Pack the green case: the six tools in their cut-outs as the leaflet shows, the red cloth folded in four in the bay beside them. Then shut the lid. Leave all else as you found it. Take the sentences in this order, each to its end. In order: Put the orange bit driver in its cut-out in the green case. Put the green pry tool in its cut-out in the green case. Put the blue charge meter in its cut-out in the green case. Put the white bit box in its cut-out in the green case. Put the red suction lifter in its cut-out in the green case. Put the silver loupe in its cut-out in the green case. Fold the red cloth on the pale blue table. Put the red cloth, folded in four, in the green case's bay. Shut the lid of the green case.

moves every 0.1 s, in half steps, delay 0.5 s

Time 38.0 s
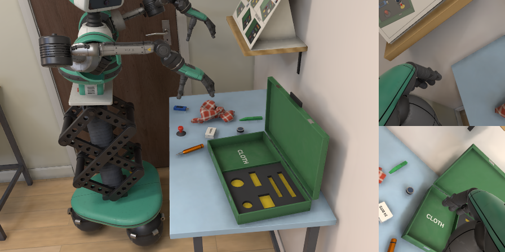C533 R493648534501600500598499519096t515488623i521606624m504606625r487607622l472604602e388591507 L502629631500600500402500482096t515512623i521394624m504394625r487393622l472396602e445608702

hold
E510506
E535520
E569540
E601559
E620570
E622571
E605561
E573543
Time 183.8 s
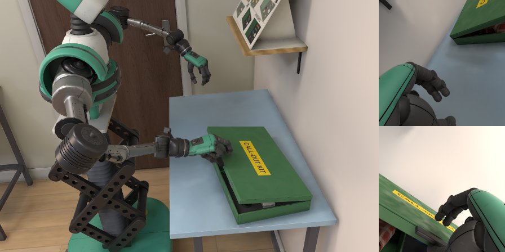C533 R513685486563577511575436513036t515521624i523572626m506572625r490540566l478539560e426619416 L497670602507600495416508553030t515476625i524431625m506431626r490460566l479461560e407610667

R496522500
R496516500
R498512500500500502500m500496500
Ri500497499
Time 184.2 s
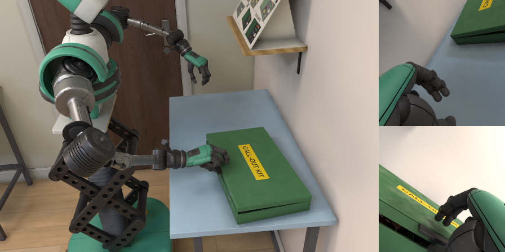C533 R512693486567573512572432513035t514522625i523572626m506572625r490540566l478539560e429624418 L497671602507600495416508553030t515476625i524431625m506431626r490460566l479461560e407610667

Ri500496499m501494500
R500512500m501493500
R500514500i500495499
R500518500m500492499
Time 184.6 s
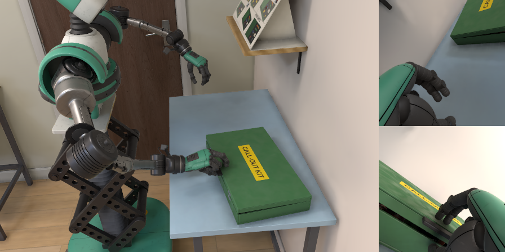C533 R511697486569571512570430512038t515522624i524574626m506576625r490540566l478539560e430626419 L497670602507600495416509553030t515476625i524431625m506431626r490460566l479461560e407610667

R502522500i500495499m500491499
R502526500 L502500500
R500526500500498508500m500491499
R500526498i499496500
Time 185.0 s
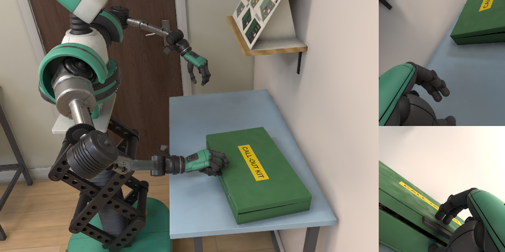C533 R511697486570571512570429512038t515522624i524574625m507575626r490540566l478539560e430626419 L497670602507600495416509553030t515476625i524431625m506431626r490460566l479461560e407610667

R500532498m500490499
R502536500m499489499
R502538500498500510500m499488499
R504540498i499493499m499487499
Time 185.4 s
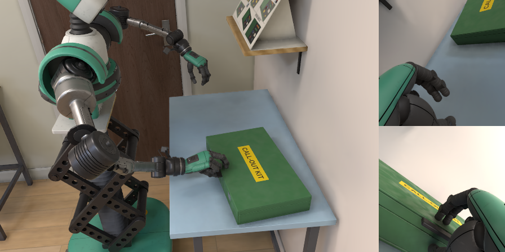C533 R511698486570570512569429512036t515522624i524572625m507574625r490540566l478539560e430627420 L497670602507600495416509553030t515476625i524431625m506431626r490460566l479461560e407610667

R504540498m500485499
R506504498500500502500i500492499
R506504498500500502500i500491499m500483498
hold
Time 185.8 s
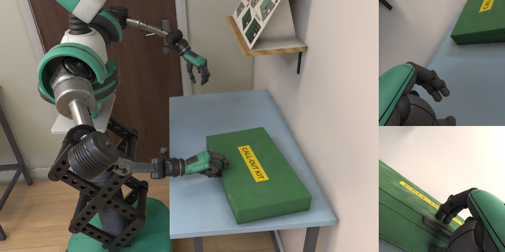C533 R511699486571569513568428512038t515522624i524574626m506576625r490540566l478539560e430628420 L496670602507600495416509553030t515476625i524431625m506431626r490460566l479461560e407610667

hold
Ri500498500
Ri500499500
Ri499500500m499490497
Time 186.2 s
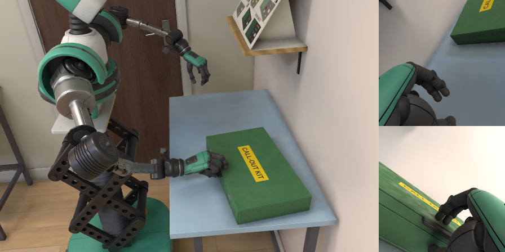C533 R511698486573567513567426511034t515522624i524570625m507572626r490540566l478539560e430628420 L496671602507600495416509553030t515476625i524431625m506431626r490460566l479461560e407610667

R498506498
R496494498i500501500m499491497
R486486496i500501500m500491497
R472482493i501502500
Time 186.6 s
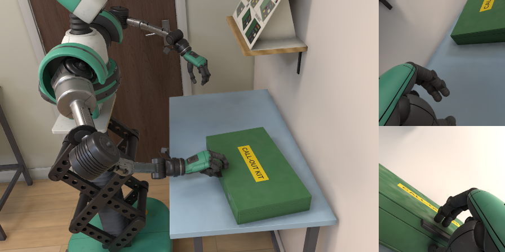C533 R512698486573568513567426512032t515522624i524568625m507570626r490540566l478539560e430628420 L497670602507600495416509553030t515476625i524431625m506431626r490460566l479461560e407610667

R452470493t500495500i500508500m501509501
R436460490t500489500i500513500m500519502
R434452488t501484500i500517500m500521502
R440446489t501482500i500518500m500523501
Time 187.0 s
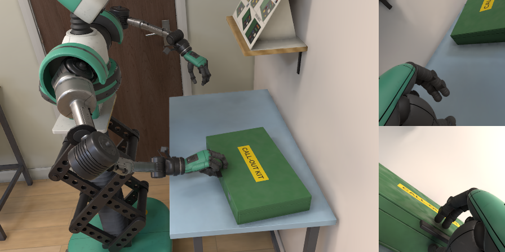C533 R511697486571569512568427512030t515522624i523569625m506565624r490540566l478539560e430627419 L497671602507600495416508553030t515476625i524431625m506431626r490460566l479461560e407610667

R456456493t500482500i500518500m500521500
R472470495t500486500i500514500m500521500
R486486498t500487499i500510500m500515500
Ri500505499
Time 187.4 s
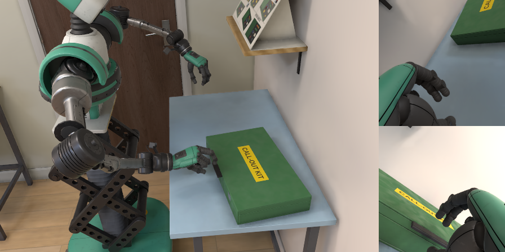C533 R500690484571569512568428512047t514515624i523579625m506575625r490540566l478539560e423622415 L497670602507600495416509553030t515476625i524431625m506431626r490460566l479461560e407610667

Ri500504499
hold
R500498500
hold
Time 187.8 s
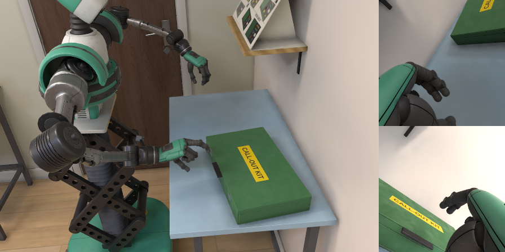C533 R491682482571569512568428512092t515494624i524601626m506601626r490540566l478539560e413614412 L497670602507600495416509553030t515476625i524431625m506431626r490460566l479461560e407610667

hold
hold
hold
hold
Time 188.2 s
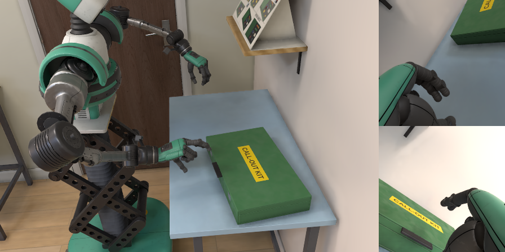C533 R491682482571569512568428512096t515488623i524605625m506607626r490540566l478539560e413613412 L497670602507600495416508553030t515476625i524431625m506431626r490460566l479461560e407610667

hold
hold
hold
hold
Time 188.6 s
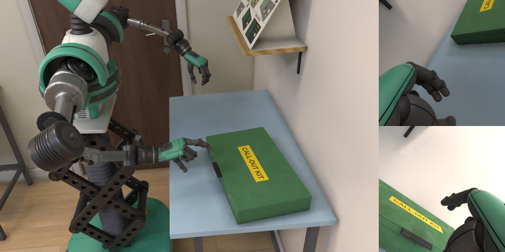C533 R491681482571569512568428512096t515488623i524606624m506607626r490540566l478539560e413613412 L497670602507600495416509553030t515476625i524431625m506431626r490460566l479461560e407610667

hold
hold
hold
hold
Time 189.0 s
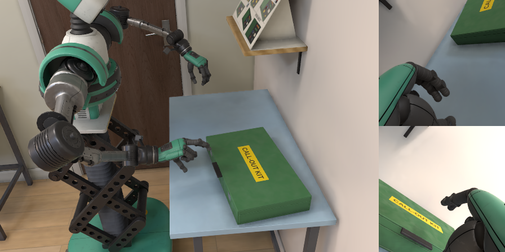C533 R491681482571569512568428512096t515488623i524606624m506607626r490540566l478539560e413613412 L497670602507600495416509553030t515476625i524431625m506431626r490460566l479461560e407610667

hold
hold
hold
hold
hold
L500500500
done
